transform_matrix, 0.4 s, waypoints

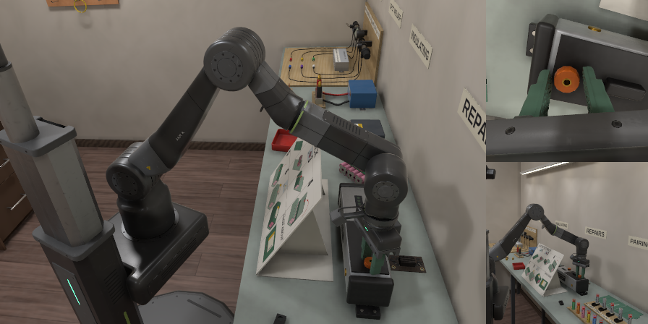R 132 -604 116, 0 0 -100, 75 66 0, 34. Base. Camera -488 -692 787, 70 45 -56, 51 -86 -6
matrix: -0.661 0.751 -0.001 0.132 0.751 0.661 0.002 -0.604 0.002 0.001 -1.000 0.116; gripper: 0.034
base: 0.000 0.000 0.000

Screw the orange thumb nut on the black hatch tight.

matrix: -0.997 0.083 -0.003 0.131 0.083 0.997 0.003 -0.604 0.003 0.003 -1.000 0.117
